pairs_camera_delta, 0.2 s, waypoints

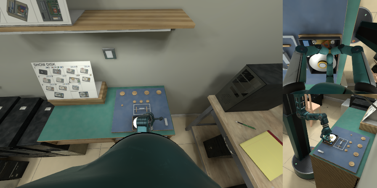R 44 241 782, 0 59 81, -47 72 -52, 8, tips 0 -13 136, 10 6 136, -10 6 136. Base. Head 7 54. Camera 1673, 0 -59 -81

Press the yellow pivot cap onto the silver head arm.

position x=+0 y=+0 z=+0 grip=+4 thumb thumb_x=+0 thumb_y=-3 thumb_z=+0 index index_x=+2 index_y=+1 index_z=+0 middle middle_x=-2 middle_y=+1 middle_z=+0 | base forward=+0 left=+0 turn_left=+0.0
